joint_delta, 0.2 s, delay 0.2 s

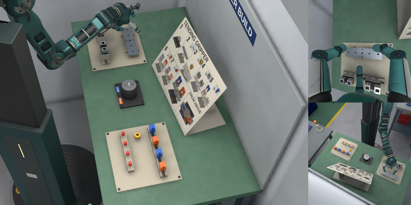R joints 38 7 100 32 -44 132, 512 -272 147, 45 -28 -85, -88 2 -47, 76, tips 0 -46 153, 40 23 152, -40 23 152. Torso joints 820. Base. Camera -945 -680 1548, 59 11 -80, 22 -98 2

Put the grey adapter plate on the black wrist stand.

R488492422558581425501t500500499i500500500m500500500 B500500500
